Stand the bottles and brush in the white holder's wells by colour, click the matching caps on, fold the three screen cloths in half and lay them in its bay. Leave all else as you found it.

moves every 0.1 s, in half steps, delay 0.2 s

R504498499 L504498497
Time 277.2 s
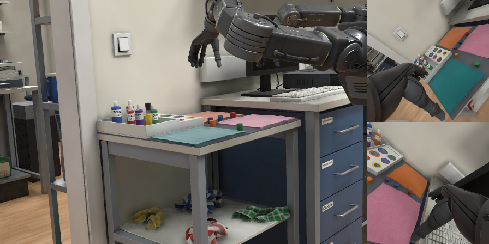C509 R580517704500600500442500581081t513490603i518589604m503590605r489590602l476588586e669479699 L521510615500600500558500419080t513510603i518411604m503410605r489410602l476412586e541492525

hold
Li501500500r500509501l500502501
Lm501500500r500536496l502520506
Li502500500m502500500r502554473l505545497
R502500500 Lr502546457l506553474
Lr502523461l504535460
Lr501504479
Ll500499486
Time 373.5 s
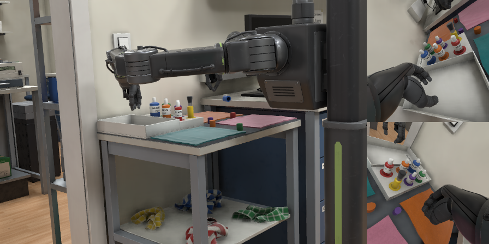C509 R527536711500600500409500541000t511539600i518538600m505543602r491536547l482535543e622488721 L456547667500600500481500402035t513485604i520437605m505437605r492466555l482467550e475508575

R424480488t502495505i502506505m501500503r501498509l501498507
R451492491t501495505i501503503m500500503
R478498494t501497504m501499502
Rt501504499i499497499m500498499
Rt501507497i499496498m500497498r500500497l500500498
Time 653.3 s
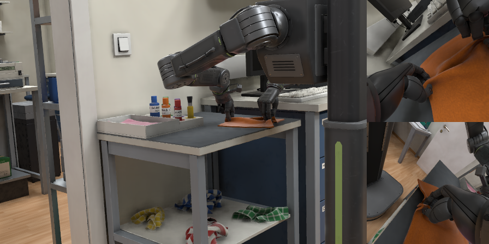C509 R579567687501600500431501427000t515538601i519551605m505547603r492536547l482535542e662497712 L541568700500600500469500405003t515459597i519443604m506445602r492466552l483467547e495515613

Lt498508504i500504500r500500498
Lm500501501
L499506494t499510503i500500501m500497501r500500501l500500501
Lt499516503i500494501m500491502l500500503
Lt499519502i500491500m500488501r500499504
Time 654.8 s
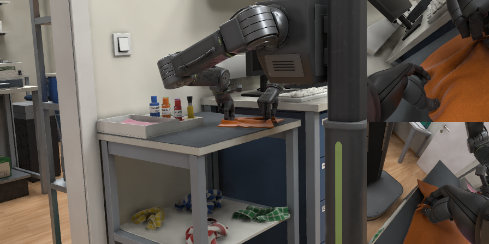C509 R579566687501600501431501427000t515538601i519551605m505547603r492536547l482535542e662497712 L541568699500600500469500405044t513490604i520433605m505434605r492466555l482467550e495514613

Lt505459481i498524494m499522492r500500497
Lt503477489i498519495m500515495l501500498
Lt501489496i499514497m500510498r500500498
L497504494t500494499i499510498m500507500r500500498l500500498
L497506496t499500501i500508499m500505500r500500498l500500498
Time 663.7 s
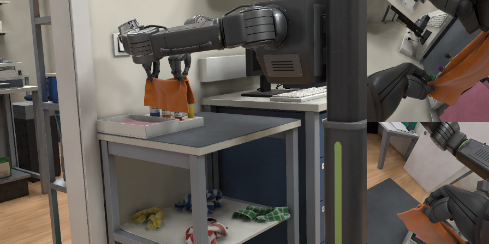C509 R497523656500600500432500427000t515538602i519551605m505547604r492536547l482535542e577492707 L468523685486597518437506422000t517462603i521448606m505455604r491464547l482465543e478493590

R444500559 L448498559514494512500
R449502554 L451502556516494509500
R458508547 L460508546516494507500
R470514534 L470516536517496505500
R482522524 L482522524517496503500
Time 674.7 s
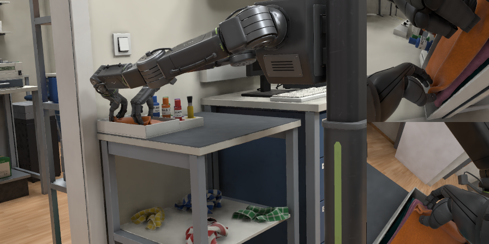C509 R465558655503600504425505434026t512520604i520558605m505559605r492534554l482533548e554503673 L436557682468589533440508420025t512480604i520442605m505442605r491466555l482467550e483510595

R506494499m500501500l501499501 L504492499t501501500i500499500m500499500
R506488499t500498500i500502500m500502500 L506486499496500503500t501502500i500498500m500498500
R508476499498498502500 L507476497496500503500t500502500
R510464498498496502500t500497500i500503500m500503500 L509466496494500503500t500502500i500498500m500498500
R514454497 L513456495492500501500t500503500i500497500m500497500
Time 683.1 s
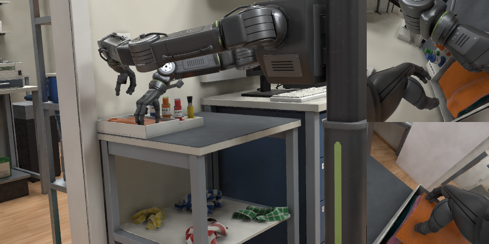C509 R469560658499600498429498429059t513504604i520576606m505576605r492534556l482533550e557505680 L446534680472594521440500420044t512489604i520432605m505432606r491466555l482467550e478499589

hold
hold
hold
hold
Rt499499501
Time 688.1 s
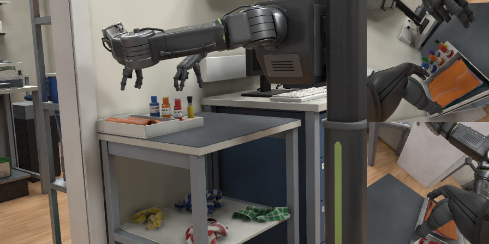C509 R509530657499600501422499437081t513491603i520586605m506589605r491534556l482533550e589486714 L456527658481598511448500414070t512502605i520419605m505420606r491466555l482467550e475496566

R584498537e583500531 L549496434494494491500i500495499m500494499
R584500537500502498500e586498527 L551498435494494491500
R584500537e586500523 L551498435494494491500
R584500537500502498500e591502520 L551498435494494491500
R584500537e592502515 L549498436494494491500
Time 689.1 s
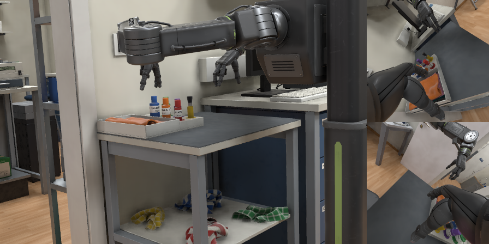C509 R543529672499600500421499439081t513490603i520589604m506589605r491534556l482533550e627486723 L476526631493600504457500410080t512510603i520411604m505410605r491466555l482467550e481493538

R567500530e577500488 L537500450497496493500
R558500526 L534498455497496493500
R549500523 L529498460497496494500
R540500517 L524498467
R533500514500502500500 L520500474497498496500
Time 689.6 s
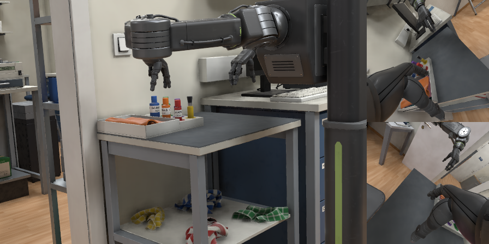C509 R556529678499600500420500440081t513490603i520589604m506589605r491534556l482533550e643487720 L484526621498600501460500408080t512510603i520411604m505410605r491466555l482467550e486490528

R525500512 L515500483
R518500509 L510500488
R511498504 L507498493500500498500
hold
hold
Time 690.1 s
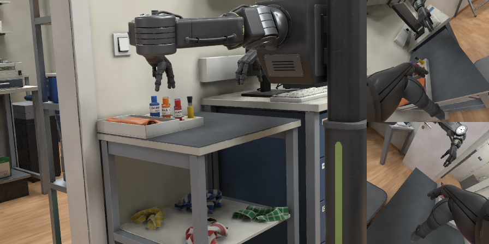C509 R561529681499600500420499440081t513490603i520589604m506589605r491534556l482533550e650487718 L487526617499600500461500408080t512510603i520411604m505410605r491466555l482467550e489489525

hold
hold
hold
R502500498 L502500498
hold
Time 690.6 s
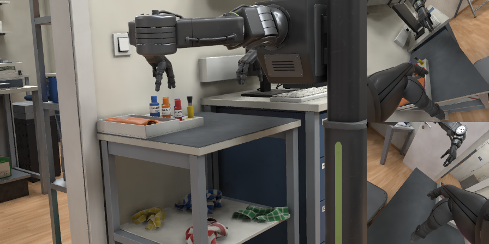C509 R561529681499600500420500440081t513490603i520589604m506589605r491534556l482533550e650487718 L487526617500600500461500408080t512510603i520411604m505410605r491466555l482467550e489489524

hold
hold
hold
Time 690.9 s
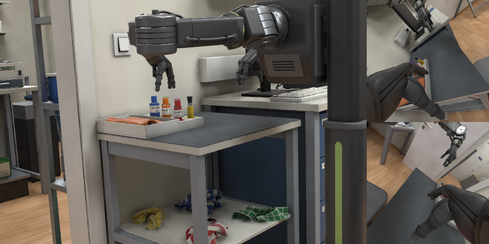C509 R561529681499600500420500440081t513490603i520589604m506589605r491534556l482533550e650487718 L487526617500600500461500408080t512510603i520411604m505410605r491466555l482467550e489489524

hold
hold
hold
hold
hold
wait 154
done
